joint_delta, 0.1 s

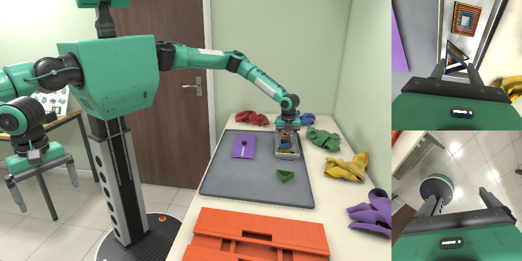R joints 14 86 -18 132 -95 90 -137, 382 -409 281, 0 0 -100, 0 -100 0, 110. L joints 65 69 -92 75 88 -62 -55, 551 592 70, 1 -1 -100, 89 46 1, 55. Torso joints 761. Base. Camera 1008 -503 640, -65 65 -39, 73 69 -7

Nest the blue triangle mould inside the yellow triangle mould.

L495496500493501504492498 B500500500
